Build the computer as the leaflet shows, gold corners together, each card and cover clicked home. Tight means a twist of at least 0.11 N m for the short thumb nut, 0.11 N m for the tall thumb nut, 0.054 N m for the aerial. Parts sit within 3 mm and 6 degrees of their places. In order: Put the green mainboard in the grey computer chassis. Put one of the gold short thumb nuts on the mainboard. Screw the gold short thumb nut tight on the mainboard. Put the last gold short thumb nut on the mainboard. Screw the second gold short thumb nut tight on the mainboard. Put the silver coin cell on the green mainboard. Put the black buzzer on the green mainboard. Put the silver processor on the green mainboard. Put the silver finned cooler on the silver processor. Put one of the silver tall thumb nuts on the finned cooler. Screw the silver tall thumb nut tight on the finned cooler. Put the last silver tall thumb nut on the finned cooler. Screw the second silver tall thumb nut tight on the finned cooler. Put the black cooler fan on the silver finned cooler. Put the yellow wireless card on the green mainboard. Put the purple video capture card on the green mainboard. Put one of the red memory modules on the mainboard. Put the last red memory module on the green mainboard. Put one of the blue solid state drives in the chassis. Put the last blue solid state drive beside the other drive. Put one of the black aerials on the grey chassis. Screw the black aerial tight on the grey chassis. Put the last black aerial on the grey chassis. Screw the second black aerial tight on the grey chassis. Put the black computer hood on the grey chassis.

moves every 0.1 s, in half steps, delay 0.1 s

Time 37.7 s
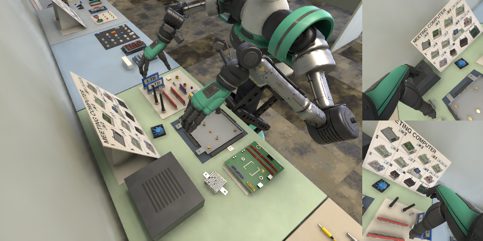C552 R466622424500600500408500462096t515488623i521606624m504606625r487607622l472604602e486601515 L511608344500600500592500539096t515512623i521394624m504394625r488393622l472396602e602606333

hold
R500494500 L500494500
R500480500e509506491 L503480501e503482501
R502462499e516502486 L503462501e505462502
R503446501e519490485 L503446501e502450504
R503444503e517484484 L501444502e495452504
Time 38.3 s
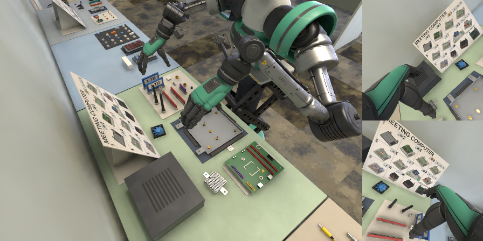C552 R466616424500600500408500462096t515488623i521606624m504606625r487607622l472604602e487601513 L511603344500600500592500539096t515512623i521394624m504394625r488393622l472396602e602603333

R501450502e517478488 L500450500e499456503
R498458501e516476491 L498458501e502458504
R499462498e515476493 L498460501e504458505
R499460498e516476491 L498460501e504458505
R500460500e517478490 L499460498e504456505
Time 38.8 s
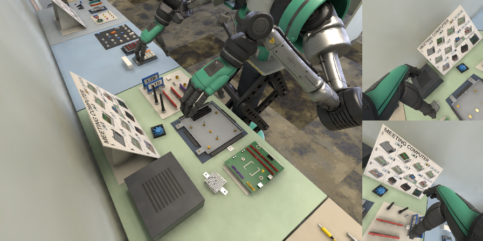C552 R466604424500600500408500462096t515488623i521606624m504606625r487607622l472604602e491596510 L512590344500600500592500539096t515512623i521394624m504394625r488393622l472396602e601591334

R500468500e518482492 L500468500e509458505
R500482500e518496492 L500482500e508472503
R500496500e514508492
hold
hold
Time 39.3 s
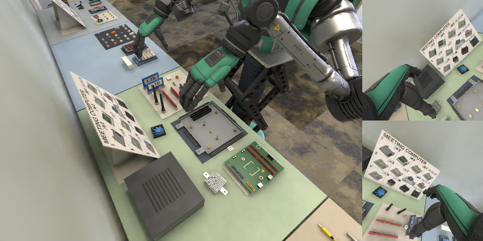C552 R466599424500600500408500462096t515488623i521606624m504606625r487607622l472604602e496593507 L512585344500600500592500539096t515512623i521394624m504394625r488393622l472396602e603582335

hold
hold
B499501504
B496503516
B491507533
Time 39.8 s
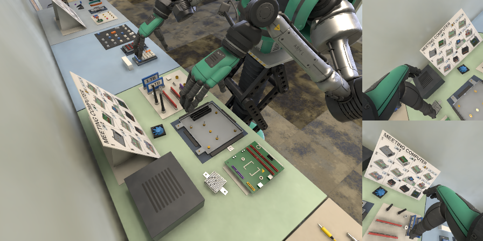C552 R466599423500600500408500461096t515488623i521606624m504606625r487607622l472604602e496593507 L512585344500600500592500540096t515512623i521394624m504394625r488393622l472396602e603582335

B487510549
B484513561
B482514568
B481514569
B482513565
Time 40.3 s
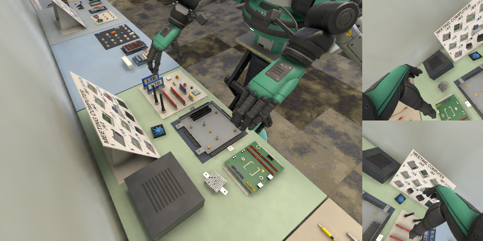C552 R485599397500600500418500443096t515488623i521606624m504606625r487607622l472604602e497593488 L546585329500600500582500557096t515512623i521394624m504394625r488393622l472396602e633582338

B485512557
B489509544
B493505528
hold
hold
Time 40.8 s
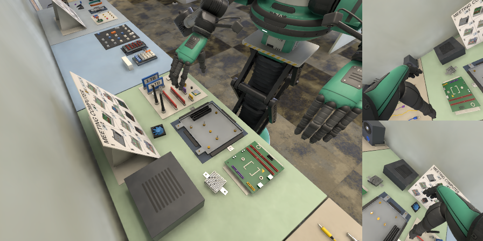C552 R504598380500600500428500431096t515488623i521606624m504606625r487607622l472604602e501593469 L576585323500600500571500570096t515512623i521394624m504394625r488393622l472396602e663582347

hold
hold
hold
hold
hold
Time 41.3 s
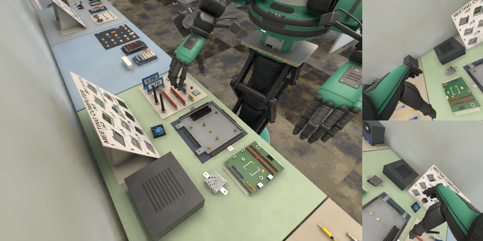C552 R503599381500600500428500431096t515488623i521606624m504606625r487607622l472604602e501593469 L574585323500600500572500570096t515512623i521394624m504394625r488393622l472396602e663582347

hold
hold
hold
Li499500500m500510500r500504501
Li497500500m500534493r500524499l501512505
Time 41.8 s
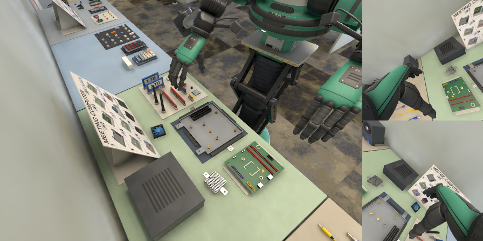C552 R503599381500600500428500431096t515488623i521606624m504606625r487607622l472604602e501593469 L574585323500600500572500570096t515512623i521394624m504394625r488393622l472396602e663582347

Li495500500m501555471r501558481l504543504
Li495500500m502548457r502559455l507562480
Lm502526462r503537450l505549456
Lr501510465l503522458
Lm500502493r501501486l501502478
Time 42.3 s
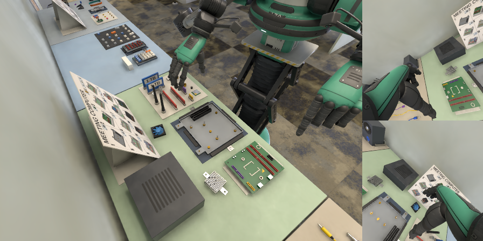C552 R503598381500600500428500431096t515488623i521606624m504606625r487607622l472604602e501593469 L574585323500600500572500570072t515512623i515395624m506456581r490460575l479462575e663582347

Lm500501495r500500495l501500495
Lm500500496l501500498
Ll500500498
hold
Ri499500500m500493500r500499500
Ri497500500m500467494r500480501l501492504 Ll500500499
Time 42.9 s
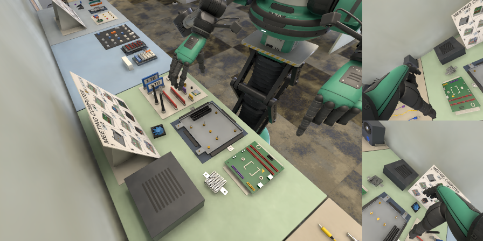C552 R503598381500600500428500431096t515488623i521606624m504606625r487607622l472604602e501593469 L574585323500600500572500570072t515512623i515395624m506456575r490460566l479462561e663582347

Ri495500500m501445473r501448487l503463506
Ri495500500m502449457r502438457l507439486 Ll500499499
Rm502473461r502459447l506447460
Rm501492478r502486461l505474456
Rm500497492r501499487l501496474
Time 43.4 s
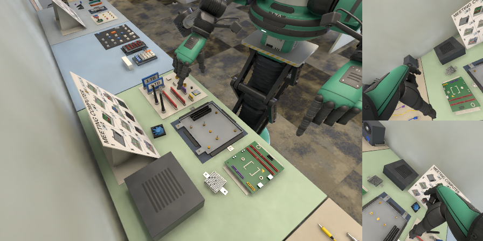C552 R503598381500600500428500431072t515488623i515605624m506545585r489541583l478543589e501593469 L574585323500600500572500570072t515512623i515395624m506456575r490460566l478461560e663582347

Rm500499495r500500498
Rr500500498
Rl500500498
hold
Rr500500498l500500498
Rr500500499l500500498
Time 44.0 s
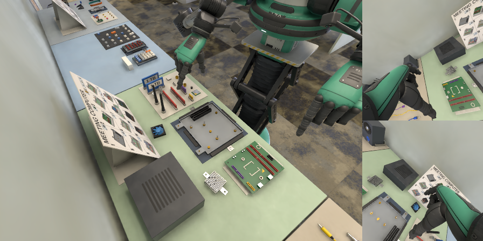C552 R503598381500600500428500431071t515488623i515605624m506543575r490540566l479539561e501593469 L574585323500600500572500570072t515512623i515395624m506456575r490460566l478461560e663582347

hold
hold
Rl500500499
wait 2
R500500504i500498501 L500502500i500502501
R497506521t500506502i500488502 L500520504500502500500t500494502i500512502
R493514543500498500500t500511501i500483501 L498542510500504500500t500489501i500517499
R489522562500496500500t500511501i500486500 L497568517500504500500t500489501i500514497
R488526574t500511500i500490500 L495586522500506500500t500490500i500510490
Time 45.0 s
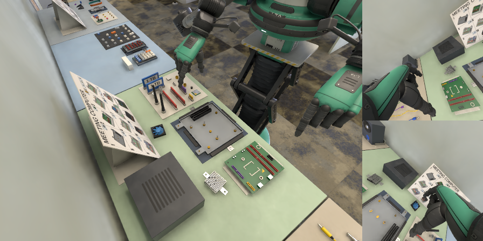C552 R503600385500600500428500431060t515493625i515593626m506543575r490540566l478539560e500594474 L574589324500600500573500569060t515507625i515407625m506456575r490460566l478461560e665583348

R487526578500496500500t500511500i500489500 L496598524500508500500t500491495i501510484
R487526578t500512500i500487500 L495600522501508502500t500489489i501510487
R487528578502496499500t500511500i500488500 L495600522501506502500t500488483i500503492
R487528578502496499500t500510500i500490500 L495600522498506501500t500490486i500503498
R486528579502496499500t500510500i500495500 L495600522498508501500t499497497i500503499l501500499
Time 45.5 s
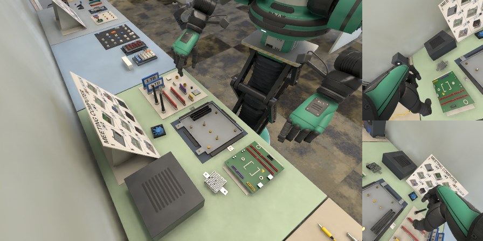C552 R499607405500600499430499428033t515511625i515575625m506543575r490540566l478539560e500597498 L573614329500600500577500564033t516488614i516423608m506456575r490460566l478461560e673589355

R486528579t500509500i500496500 L493602523500508500500t500489500i502513496m500500497r500499498l501500498
R487528578500496500500t500499500 L493600523501508502500t501497498i500501500m500500499r500499500l501500500
R487526577t501510498i502485497m500500498r500500499l501500499e518422615 L495598522501508502500t501494497i501505499m500500499r500500499l500500499
R490524569502496499500t500502500i500499500m500501500r500501500l501500500 L497582517498506501500t502487494i502510497m500500498r500500497l500500498
R490522560t500505500 L497564512498504501500t500503499i499496501m500500501r500500501l500500501
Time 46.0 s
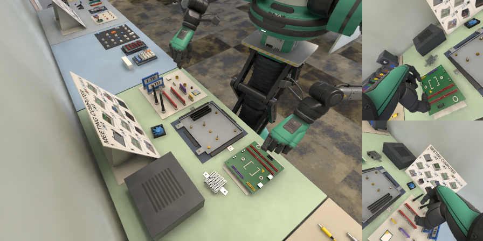C552 R496614425500600499433499426019t515521624i516566625m506543574r490540566l479539559e504586527 L571640335500600500581500558021t516478607i517429606m506456573r490460566l479461559e676596361

R490526551500498500500 L498552510t500506500l500500501
R492538545500498500500 L498548505500502500500i498490503r500500502
R496550539499496498500 L497544503m500500501
R497552528 L500540500
R498546514 L501536502
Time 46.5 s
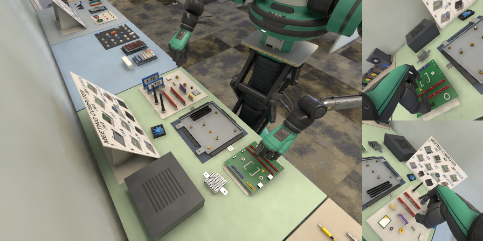C552 R494623438500600500435500424015t515525624i516568625m506544575r490541566l479539560e506549539 L571655337499600499583501556025t517481606i516426608m506456574r490460566l479461559e675602365

R499528507 L500520500
hold
L500500500
hold
hold
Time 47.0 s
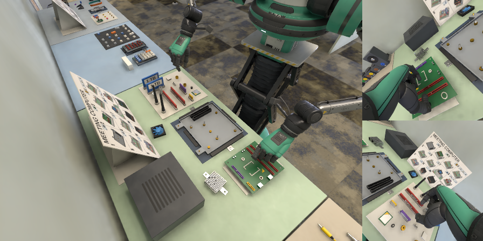C552 R494630440500600499435500424015t515526624i516568625m506544575r490541566l479539560e506549539 L571660337499600499583501556025t517481606i516426608m506456574r490460566l479461559e675603366

hold
hold
L500502500
L502506499
L502510499
L502512499
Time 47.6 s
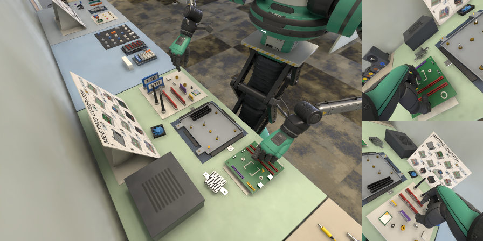C552 R494630440500600499435500424015t515526624i516568625m506544575r490541566l479539560e506549539 L571661337500600499583501556025t517481606i516426608m506456574r490460566l479461559e675604367

L500512500
L501512502
L501510502
L502512499
L502512499500502500500
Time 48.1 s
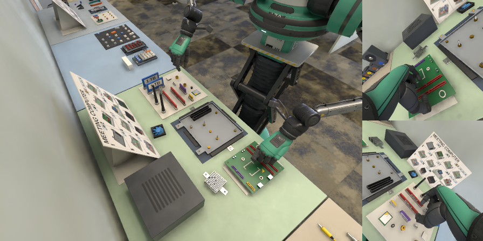C552 R494630440500600499435500424015t515526624i516568625m506544575r490541566l479539560e506549539 L571664337499600499583501556025t517481606i516426608m506456574r490460566l479461559e674605367

L502512499
L500510500
L500510500
L500510500
L500510500
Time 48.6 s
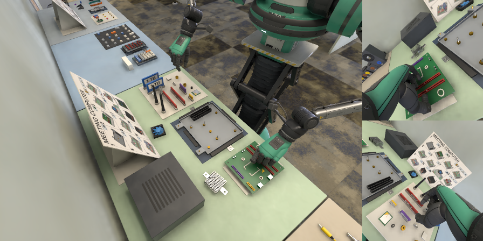C552 R494630440500600499435500424015t515526624i516568625m506544575r490541566l479539560e506549539 L571667337500600500583501555025t517481606i516426608m506456574r490460566l479461559e674605368

L500510500
L500510500
L500510500
L500510500
L500500500
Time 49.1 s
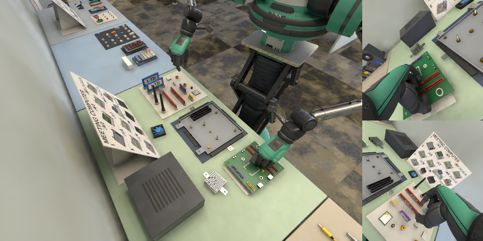C552 R494630440500600499435500424015t515526624i516568625m506544575r490541566l479539560e506549539 L571669337499600499583501555025t517481606i516426607m506456574r490460566l479461559e674606369

hold
hold
hold
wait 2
Lt500499500i500501500
Lt500495500i500505500
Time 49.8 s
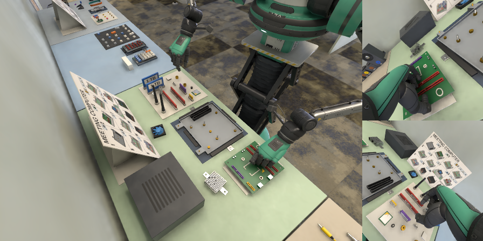C552 R494630440500600499435500424015t515526624i516568625m506544575r490541566l479539560e506549539 L571669337499600499583501555025t517481606i516426607m506456574r490460566l479461559e674606369

hold
Li500505500
Lt501497500i501505500
hold
Lt501498500i501504500
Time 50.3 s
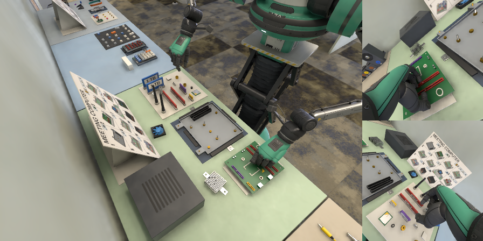C552 R494630440500600499435500424015t515526624i516568625m506544575r490541566l479539560e506549539 L571669337500600499583501555016t517475606i517433607m506456574r490460566l479461559e674606369

L501502502t500500499i500502500
Lt501490496i502511495m500500498r500500498l500500498
Lt502480492i504519490m500500497r500500497
L500502500t502476490i504522487m500500497r500500497l501500497
Lt502476489i505522486m500500497r500500497
Lt503474488i506525485m500500497r500500497l501499498
Lm500500497r500500497l501499498
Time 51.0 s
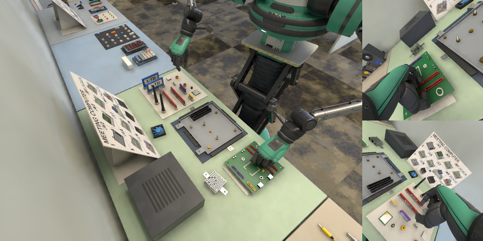C552 R494630441500600499435500424015t515526624i516568625m506544575r490541566l479539560e506549539 L571669337499600499583501555014t517474606i518434608m506456571r490460563l479461556e674606369

Lt503474487m500500497r500500497l500500498
Lm500500497l500500498
Li506525484m500500497r500499497l500500498
L502504499
L502486499m500499497l500499498
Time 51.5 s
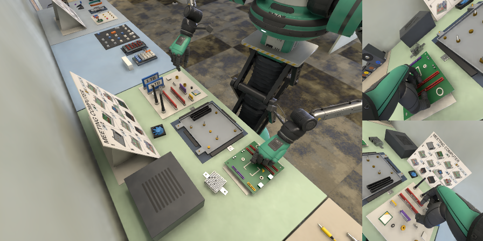C552 R494630440500600499435500424015t515526624i516568625m506544575r490541566l479539560e506549539 L571669337499600499583501555014t517474607i517434608m506456566r490460559l479460553e674606369

L499464503
L482448519r499499499
L465446543
L448460568
L437476579t502474485i506524483r500498499l500499500
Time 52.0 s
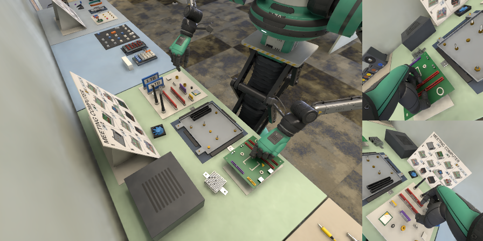C552 R494630440500600500435500424015t515526624i516568625m506544575r490541566l479539560e506549539 L568661341500600500583500556014t518474608i517435609m506455563r490458557l478459551e672606368

L433486584
L431486584
L433488584
L434488585
L435488583501498502500
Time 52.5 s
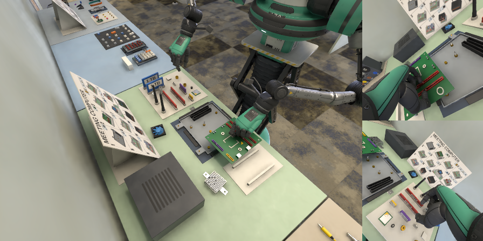C552 R494630440500600500435500424015t515526624i516568625m506544575r490541566l479539560e506549539 L551657363500600500583500556014t518474608i517435609m506455563r490457556l478458551e656619375

L436488580
L449500565
L464516547
L481528526
L492534510
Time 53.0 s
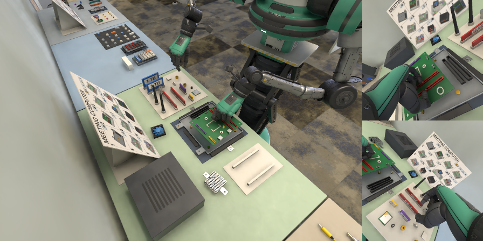C552 R493630440500600499435500424015t515526624i516568625m506544575r490541566l479539560e506549539 L536657381500600500583500556014t519474608i517435609m506455563r490457556l478458551e640626383

L499526503e504500498
hold
hold
hold
hold
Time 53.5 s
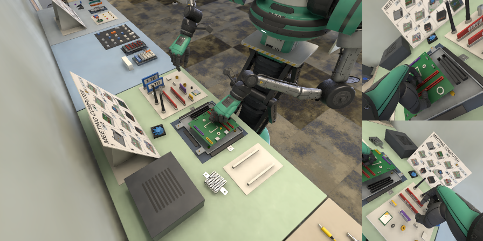C552 R494630440500600499435500424015t515526624i516568625m506544575r490541566l479539560e506549539 L535662383499600500583501556014t519474608i517435609m506455563r490457556l478458551e640627384

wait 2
L502502499497504499500t500474485i506525482
L503506501497506499500
L504508500497508497500
L505508502498510496500
L503508501499508498500
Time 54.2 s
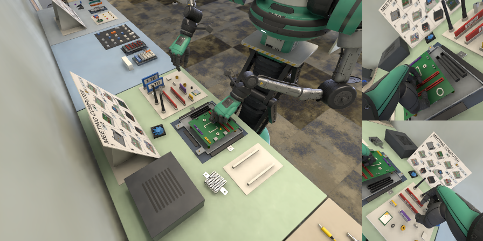C552 R494630440500600499435500424015t515526624i516568625m506544575r490541566l479539560e506549539 L536663382501600498585500552014t517473608i517434609m506455563r490457556l478458551e640626383

L501508502
L501508502
L500508500
L500510500
L500512500
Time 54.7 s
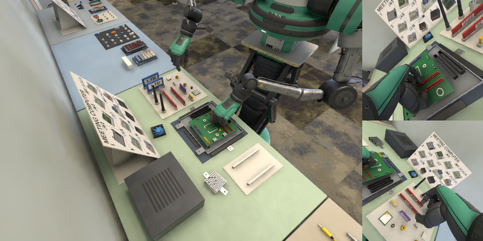C552 R494630440500600499435500424015t515526624i516568625m506544575r490541566l479539560e506549539 L536666383501600498586500550014t517474608i517435608m506455563r490457556l478458551e641626383

L500498500500500500500
hold
L500492500
hold
hold
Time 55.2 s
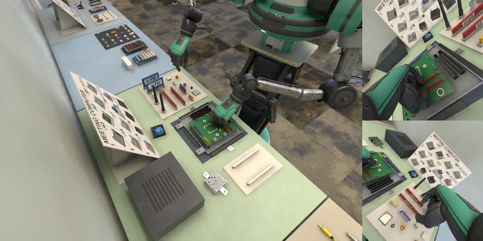C552 R494630440500600499435500424015t515526624i516568625m506544575r490541566l479539560e506549539 L536666383501600498586500550014t517474608i517435609m506455563r490457556l478458551e641626383

hold
L501498502
hold
L501500502
L501502502
L500502500
L500502500
L499502498
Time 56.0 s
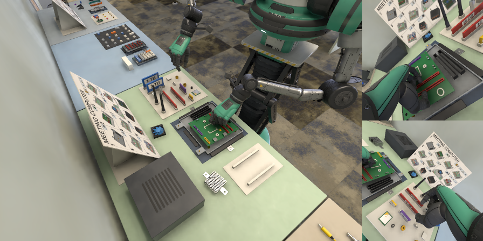C552 R494630440500600499435500424015t515526624i516568625m506544575r490541566l479539560e506549539 L536666383501600498586500550014t517474608i517435609m506455563r490457556l478458551e641626383

L500502500500502500500
L502502499
hold
L503502501500498500500
L503502503
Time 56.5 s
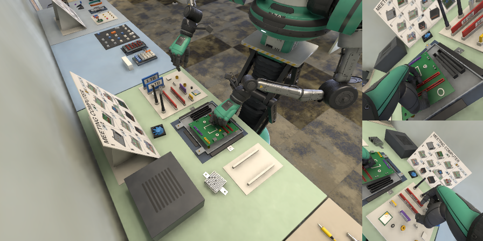C552 R494630440500600499435500424015t515526624i516568625m506544575r490541566l479539560e506549539 L536667382501600498587500550014t517474608i517435609m506455563r490457556l478458551e641626383

hold
L502500504500502500500
L499500503500504500500
L499500503
L498500501498500501500
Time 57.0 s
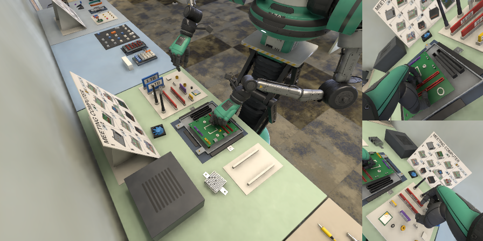C552 R494630440500600499435500424015t515526624i516568625m506544575r490541566l479539560e506549539 L536668383501600499587500550014t518474608i517435609m506455563r490457556l478458551e641626383

L498500501498498501500
L497500499500498500500
L499502498
L502502499500502500500t500474483i505525483
hold
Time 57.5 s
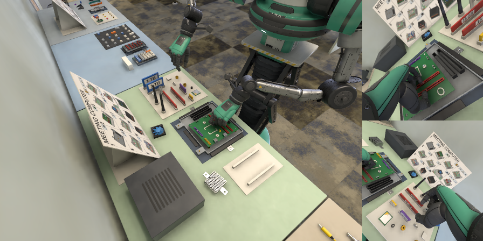C552 R494630440500600499435500424015t515526624i516568625m506544575r490541566l479539560e506549539 L536669383501600498586500551014t518474608i517435609m506455563r490457556l478458551e641626384

L500500500
hold
hold
L500500500
L498502501
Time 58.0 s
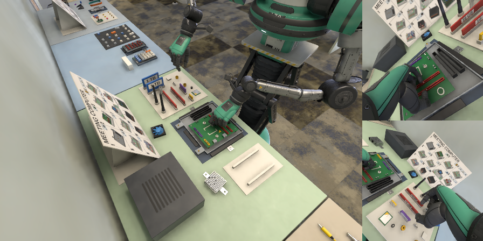C552 R494630440500600499435500424015t515526624i516568625m506544575r490541566l479539560e506549539 L536669383501600498586500550013t519473608i519434609m506455563r490457556l478458551e641626384

L498506501
L499508503
L499508503
L498508501
L500498500
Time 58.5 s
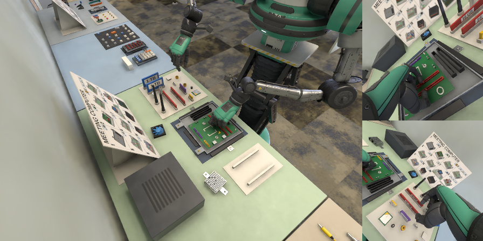C552 R494630440500600499435500424015t515526624i516568625m506544575r490541566l479539560e506549539 L536670383501600498586500550013t519473608i518434609m506455563r490457556l478458551e641626384

hold
hold
hold
hold
hold
L499500503t499485493i502516491
